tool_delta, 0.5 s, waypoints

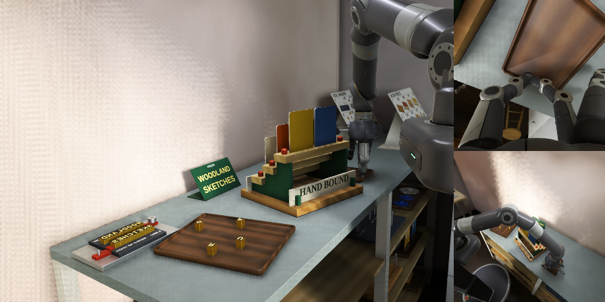R 471 374 1347, 0 100 -1, 21 1 98, 0, tips 0 -12 176, 30 123 159, 0 10 178, -30 124 157. Base. Camera 1297, -1 21 98, 100 5 0

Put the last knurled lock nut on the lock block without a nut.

R501499473500501499500t500510496i500486510m500484493r500485512 B500500500
